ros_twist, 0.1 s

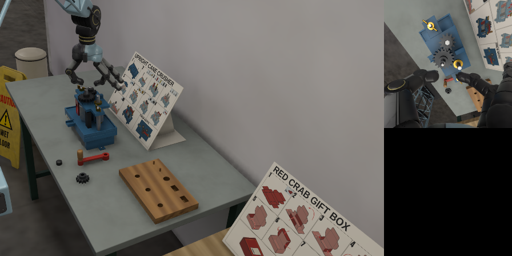R 600 535 245, 0 0 -100, 87 -50 0, 37, tips 0 -32 157, 30 123 158, 0 29 160, -30 121 161. Base. Camera 86 -879 973, 51 69 -52, 83 -54 10

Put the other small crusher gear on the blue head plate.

twist: {linear: {x: -0.100, y: -0.196, z: -0.082}, angular: {x: 0.03, y: 0.03, z: -0.28}}
gripper: {position: 0.038}
thumb: {thumb_x: 0.000, thumb_y: 0.000, thumb_z: 0.000}
index: {index_x: 0.000, index_y: 0.000, index_z: 0.000}
middle: {middle_x: 0.000, middle_y: 0.000, middle_z: 0.000}
ring: {ring_x: 0.000, ring_y: 0.000, ring_z: 0.000}
cmd_vel: {linear: {x: 0.000, y: 0.000}, angular: {z: 0.00}}
